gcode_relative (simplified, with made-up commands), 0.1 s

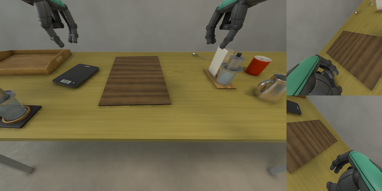R 603 -231 414, 0 0 -100, 94 34 0, 28, tips 14 26 125, 24 68 125, 6 68 125, -10 40 66, -21 39 59. L 599 233 420, 1 0 -100, -94 34 -1, 27, tips 15 -25 125, 23 -68 126, 6 -67 126, -10 -40 66, -22 -39 59. Base. Head 0 24. Camera 238 -2 529, 73 0 -69, 0 -100 0

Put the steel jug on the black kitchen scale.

T1 G91 G1 X0.0 Y0.0 Z0.0 A0.0 B0.0 C0.0 S27.2
T2 G91 G1 X0.0 Y0.0 Z0.0 A0.0 B0.0 C0.0 S27.5
M100 (base) 0.0 -4.3 0.0
